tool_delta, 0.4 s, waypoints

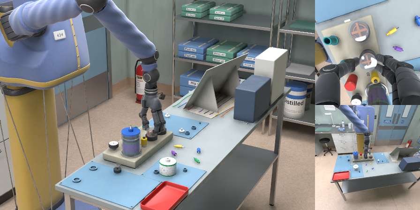R -31 995 2126, 0 100 0, 65 0 -76, 40, tips 0 -32 176, 15 30 178, -15 31 178. Base. Camera 1052, 0 38 92, 100 0 0

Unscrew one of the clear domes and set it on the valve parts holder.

R500499500500500546508t500496500i500505500m500505500 B500500500
